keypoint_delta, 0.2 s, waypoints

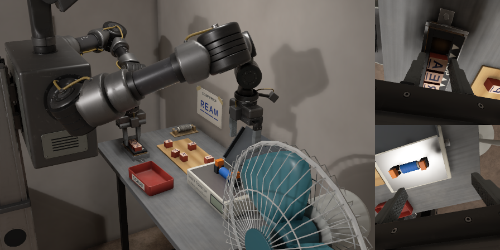R 171 572 1183, 0 100 0, 44 0 -90, 110. L -221 767 1577, 0 100 0, 88 0 48, 40. Camera 816, 0 40 91, 100 0 0

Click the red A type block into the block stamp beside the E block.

R500500500 L500501500504499502497499497
